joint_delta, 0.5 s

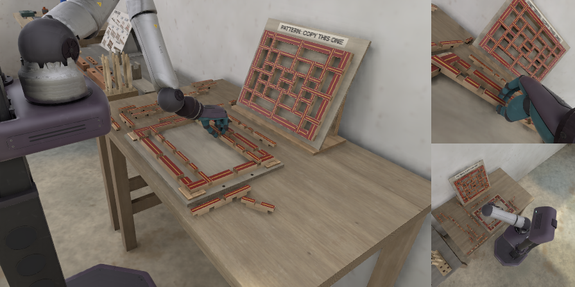R joints -36 71 -33 123 1 -59 37, 518 15 859, 33 -3 -95, 95 -1 33, 9, tips 15 35 124, 24 59 125, 6 59 125, -10 43 56, -22 42 51. Torso joints 783. Base. Camera -53 -769 1377, 50 70 -50, 82 -57 3

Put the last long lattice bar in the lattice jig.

R520457499483412602519491t502520493i498491497m499490496r500499500l501499500
